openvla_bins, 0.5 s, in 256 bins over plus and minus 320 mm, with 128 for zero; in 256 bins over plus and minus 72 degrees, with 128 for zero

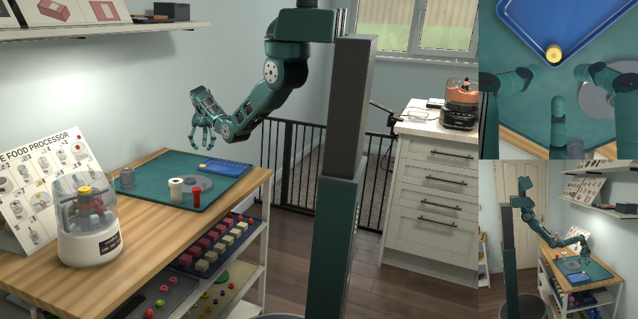R -156 -60 1799, -3 94 34, -10 33 -94, 41, tips 0 -29 152, 25 14 153, -25 14 152. Base. Camera 699, 2 -94 -35

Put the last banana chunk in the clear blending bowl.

129 138 133 128 128 128 71 128 128 128 128 128 128 128 128 128 128 128 128
